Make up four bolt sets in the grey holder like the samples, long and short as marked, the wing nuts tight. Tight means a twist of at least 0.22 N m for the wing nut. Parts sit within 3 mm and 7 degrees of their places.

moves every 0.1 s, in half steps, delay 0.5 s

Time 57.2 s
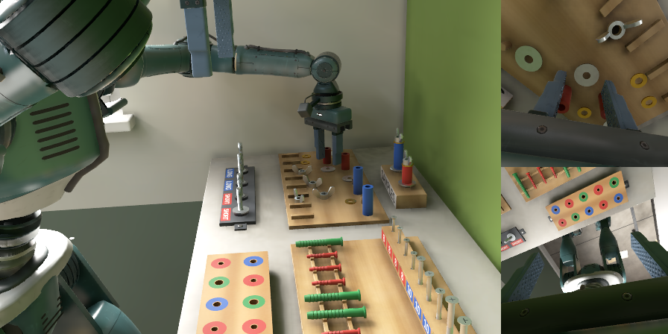C521 R488529412500600501482501402110e468508348 L538615548500600500443500582046e465550561

L500510500
L500510500
L500510500
L500510500
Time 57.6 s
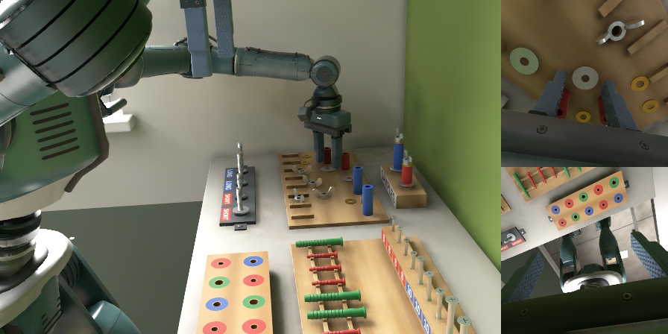C521 R488529412500600501482501402110e468508348 L538617548500600500443500582046e465551561

L500510500
hold
L500500500
hold
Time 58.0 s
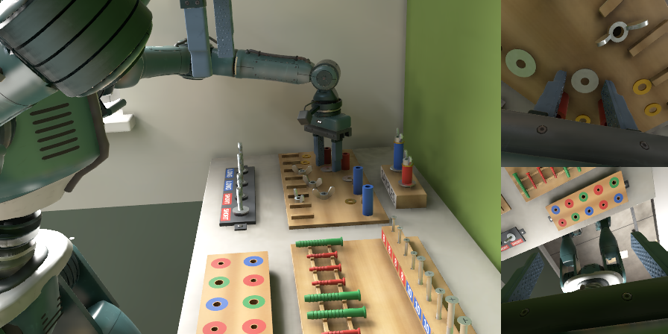C521 R488529412500600501482501402110e468508348 L538619548500600500443500582046e465551561

hold
hold
hold
hold
L500500500500500500460
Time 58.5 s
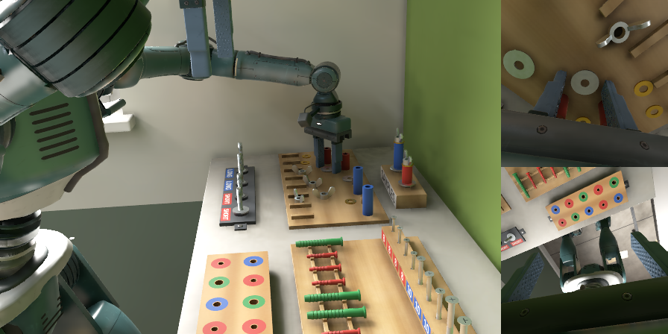C521 R488529412500600501482501402110e468508348 L538620548500600500443500582046e465551561

L500500500500500500460
L500500500500500500460
L500500500500500500467
hold
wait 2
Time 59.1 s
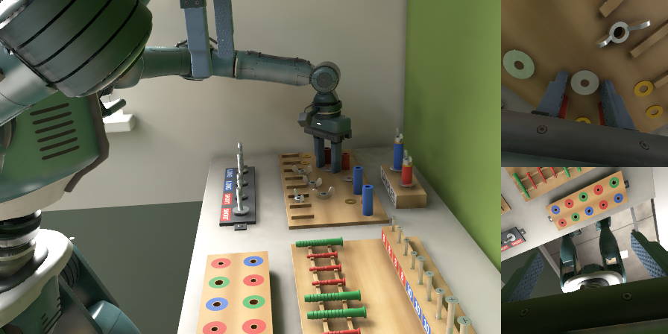C521 R488529412500600501482501402110e468508348 L538620548500600500443500582033e465551561

hold
L498486500
L492468500500502500500
L472452504500506500500
L449448507500508500500
L428450510500512500500
L413454513500514502500
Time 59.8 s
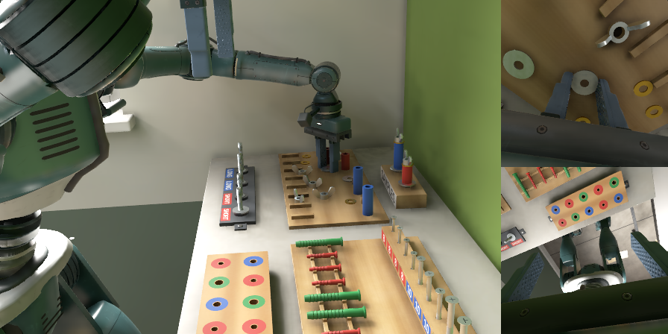C521 R488529412500600501482501402110e468508348 L538620548500600500443500582031e465551561

L404458515500516502500
L400462514500518502500
L401466512500518502500
L405470513500516502500
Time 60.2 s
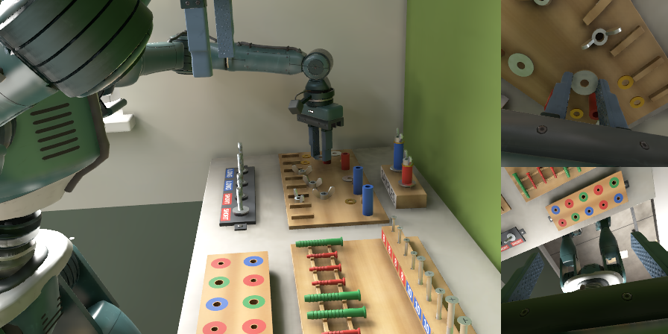C521 R488529412500600501482501402110e468508348 L530610549501600500447500585031e455545566

L415478512500512502500e416464501
L430486511500508500500e429472496
L454498506498506500500e452482495
L472510504e476492497
